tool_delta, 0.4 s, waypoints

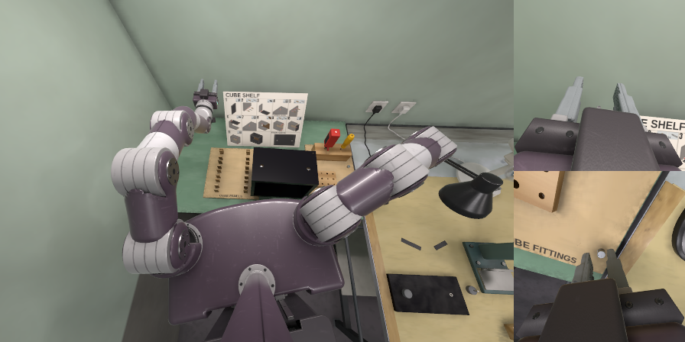R 496 894 291, 1 100 0, 86 -1 52, 24. L -212 603 699, 4 -2 100, 100 5 -4, 48. Base. Camera 1757, 0 91 41, 100 0 0

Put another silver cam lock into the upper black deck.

R490501525500500500500 L500500500500500500500 B500500500
